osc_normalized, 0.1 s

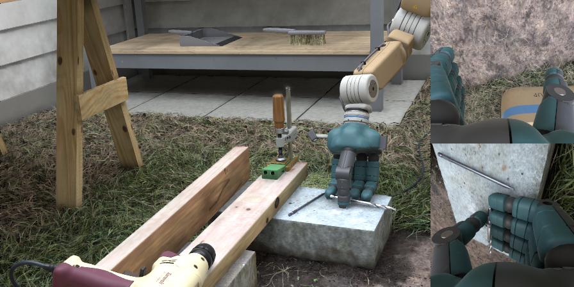R 510 -317 95, 45 14 -88, -85 -25 -47, 5, tips 0 -41 181, 43 -10 165, 14 -10 165, -14 -10 165, -43 -10 165. L 454 242 234, 0 0 -100, 0 -100 0, 156, tips 0 97 180, 43 -93 183, 14 -93 183, -14 -93 183, -43 -93 183. Camera 1708 394 694, -69 -65 -31, -67 74 -8

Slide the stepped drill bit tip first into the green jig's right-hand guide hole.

[0.000, 0.000, 0.006, 0.000, 0.000, 0.000, 1.00, 0.000, 0.000, 0.000, 0.000, 0.000, 0.000, 0.000, 0.000, 0.000, 0.000, 0.000, 0.000, 0.000, 0.000, 0.000, 0.000, 0.000, 0.000, 0.000, 0.000, 0.000, -1.00, 0.000, 0.000, 0.000, 0.000, 0.000, 0.000, 0.000, 0.000, 0.000, 0.000, 0.000, 0.000, 0.000, 0.000, 0.000]
